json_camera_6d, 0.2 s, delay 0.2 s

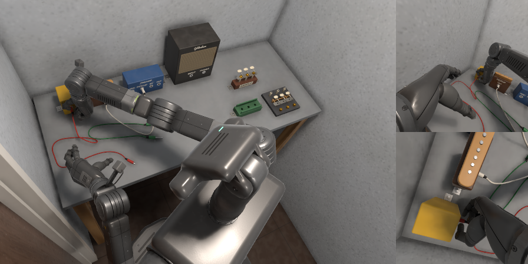R -491 -78 1135, -81 38 44, 56 28 78, 9, tips 17 30 106, 17 65 109, 7 43 71, -10 41 61, -22 40 55. L -336 73 932, -10 -37 92, 91 34 24, 96, tips 15 12 123, 21 -106 124, 4 -106 125, -13 -107 122, -28 -104 102. Base. Camera 1854, 16 -51 -85
{"right": {"position": [-0.491, -0.078, 1.135], "rotation": [-0.173, -0.883, 0.435, 0.557, 0.277, 0.783], "gripper": 0.009, "thumb": [0.017, 0.030, 0.106], "index": [0.017, 0.065, 0.109], "middle": [0.007, 0.043, 0.071], "ring": [-0.010, 0.041, 0.061], "little": [-0.022, 0.040, 0.055]}, "left": {"position": [-0.336, 0.073, 0.932], "rotation": [0.402, -0.864, -0.305, 0.910, 0.339, 0.240], "gripper": 0.096, "thumb": [0.015, 0.012, 0.123], "index": [0.021, -0.106, 0.124], "middle": [0.004, -0.106, 0.125], "ring": [-0.013, -0.107, 0.122], "little": [-0.028, -0.104, 0.102]}, "base": [0.000, 0.000, 0.000]}

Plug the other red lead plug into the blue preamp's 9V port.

{"right": {"position": [-0.459, -0.075, 1.102], "rotation": [-0.145, -0.918, 0.369, 0.549, 0.236, 0.802], "gripper": 0.009, "thumb": [0.017, 0.030, 0.106], "index": [0.018, 0.064, 0.108], "middle": [0.006, 0.044, 0.074], "ring": [-0.010, 0.041, 0.066], "little": [-0.021, 0.039, 0.060]}, "left": {"position": [-0.336, 0.073, 0.932], "rotation": [0.403, -0.863, -0.304, 0.909, 0.339, 0.241], "gripper": 0.096, "thumb": [0.015, 0.012, 0.123], "index": [0.021, -0.106, 0.124], "middle": [0.004, -0.106, 0.125], "ring": [-0.013, -0.107, 0.122], "little": [-0.028, -0.104, 0.102]}, "base": [0.000, 0.000, 0.000]}
